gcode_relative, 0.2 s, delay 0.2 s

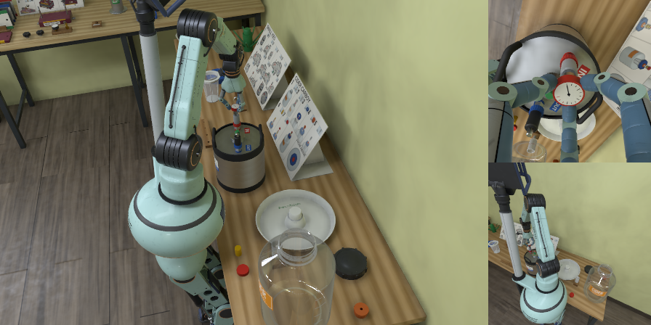R 239 394 329, 0 1 -100, 99 -12 0, 30, tips 0 -24 146, 19 11 146, -20 11 146. Base. Camera 15 -1169 1460, 11 73 -67, 98 -21 -6

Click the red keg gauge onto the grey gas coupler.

G91 G1 X0.0 Y0.0 Z-3.3 A0.0 B0.0 C0.0 S15.1
M100 (thumb) 0.0 6.3 -4.0
M100 (index) -6.7 -4.5 -5.0
M100 (middle) 6.0 -4.5 -4.4
